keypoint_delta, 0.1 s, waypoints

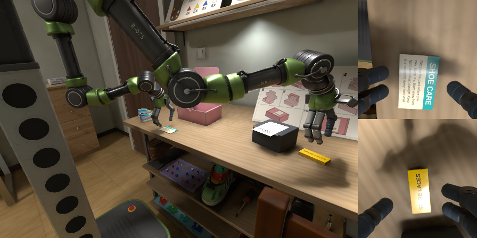R 434 278 477, 7 99 -14, -90 0 -44, 54, tips 0 -36 145, 12 35 147, -12 35 146. L -103 322 816, 1 100 1, 72 -1 69, 63, tips 0 41 141, 12 -39 143, -12 -39 143. Base. Camera 1147, -3 36 93, 100 9 0

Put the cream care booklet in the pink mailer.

R499500499504501504497500498t500500500i500500500m500500500 L515502488503499503498499495t500500500i500498500m500499500 B500500500
